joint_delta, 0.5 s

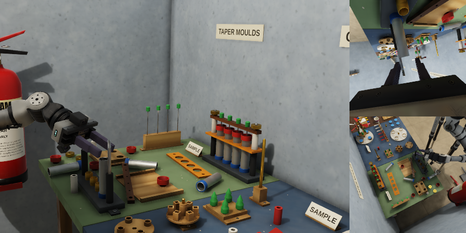R joints -89 61 97 139 65 57 51, 533 -131 938, -1 -93 -36, 100 -1 0, 40. Torso joints 622. Base. Camera -181 -710 1237, 86 46 -23, 48 -88 3

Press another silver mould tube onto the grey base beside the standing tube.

R651680390455563498304506
